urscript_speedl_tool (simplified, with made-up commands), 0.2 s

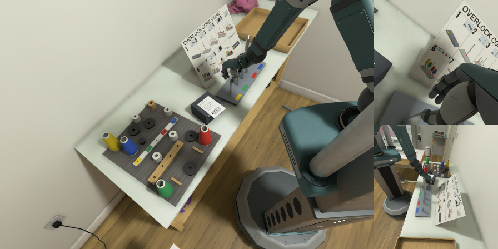R 128 723 724, 0 100 1, -60 -1 80, 22, tips 16 28 124, 21 65 125, 4 65 125. Base. Camera 1636, -10 83 54, 99 11 0

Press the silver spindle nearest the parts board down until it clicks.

speedl(in_tool([-0.001, -0.007, 0.035, 0.00, 0.00, 0.00]), a=5)
rq_move(198)
set_thumb([0.000, 0.000, 0.000])
set_index([0.000, 0.000, 0.000])
set_middle([0.000, 0.000, 0.000])
set_base([0.000, 0.000, 0.00])
